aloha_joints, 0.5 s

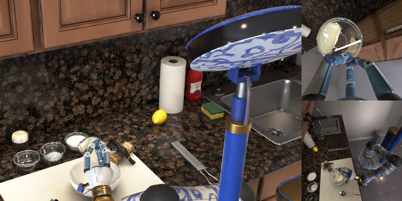R joints 76 -61 127 121 94 -78 -34, 450 258 218, 80 -29 52, -33 50 80, 4, tips 0 -8 145, -8 8 142, -10 -2 146. Torso joints 519. Camera -767 849 1100, 74 -48 -47, -53 -85 3
[1.322, -1.061, 2.222, 2.110, 1.642, -1.364, -0.598, 0.03, 0.000, -0.008, 0.145, -0.008, 0.008, 0.142, -0.010, -0.002, 0.146, 0.519]

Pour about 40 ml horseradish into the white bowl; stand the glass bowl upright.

[1.322, -1.062, 2.221, 2.110, 1.642, -1.364, -0.598, 0.18, -0.004, 0.005, 0.137, -0.024, -0.014, 0.122, 0.029, -0.003, 0.117, 0.519]
